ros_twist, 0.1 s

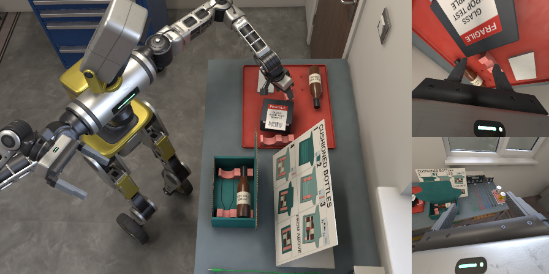R 333 -273 535, 88 26 -40, 40 -85 34, 110. L 403 506 108, 22 25 -94, -96 20 -17, 58. Base. Camera 883 -395 1438, -38 36 -85, 76 64 -7

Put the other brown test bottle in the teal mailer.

right_twist: {linear: {x: 0.000, y: 0.000, z: 0.000}, angular: {x: 0.00, y: 0.00, z: 0.00}}
right_gripper: {position: 0.110}
left_twist: {linear: {x: 0.021, y: 0.144, z: -0.024}, angular: {x: -0.15, y: -0.14, z: 0.64}}
left_gripper: {position: 0.058}
cmd_vel: {linear: {x: 0.000, y: 0.000}, angular: {z: 0.00}}
